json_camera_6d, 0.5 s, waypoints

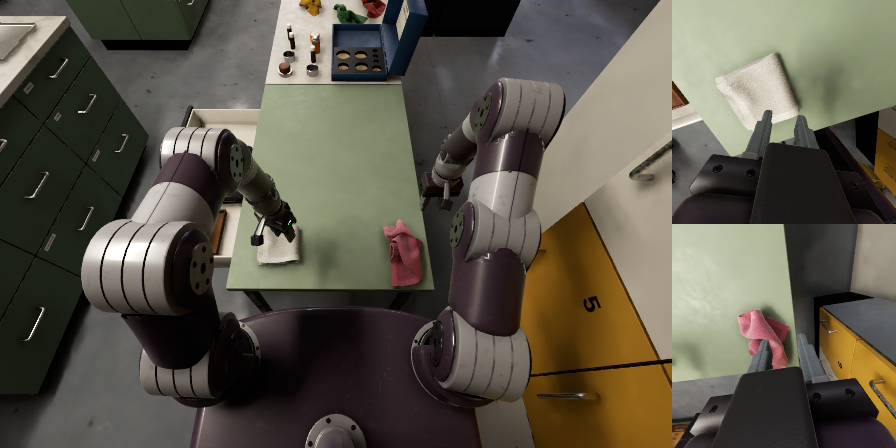R 275 -56 872, 0 50 87, 100 -3 1, 38. L -149 29 877, 11 48 87, 87 37 -32, 34. Base. Head 0 60. Camera 1024, 0 -50 -87
{"right": {"position": [0.275, -0.056, 0.872], "rotation": [-0.030, -0.868, 0.496, 1.000, -0.028, 0.010], "gripper": 0.038}, "left": {"position": [-0.149, 0.029, 0.877], "rotation": [0.475, -0.793, 0.380, 0.873, 0.371, -0.318], "gripper": 0.034}, "base": [0.000, 0.000, 0.000], "head": [0.000, 1.049]}

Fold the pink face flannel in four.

{"right": {"position": [0.275, -0.056, 0.872], "rotation": [-0.030, -0.868, 0.496, 1.000, -0.028, 0.011], "gripper": 0.038}, "left": {"position": [0.040, 0.077, 0.864], "rotation": [0.883, -0.412, 0.224, 0.469, 0.768, -0.437], "gripper": 0.034}, "base": [0.000, 0.000, 0.000], "head": [0.000, 1.049]}
